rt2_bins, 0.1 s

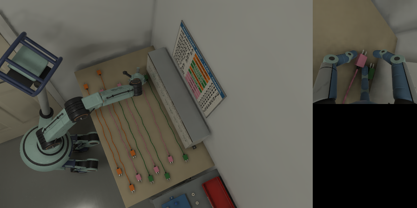R 519 407 24, 6 70 -71, 89 28 35, 45, tips 0 -30 146, 27 16 146, -27 16 146. Base. Camera 496 -347 1478, 9 35 -93, 100 -4 8

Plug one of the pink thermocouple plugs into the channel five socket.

0 128 128 127 128 128 128 174 128 128 128 128 128 128 128 128 128 128 128 128
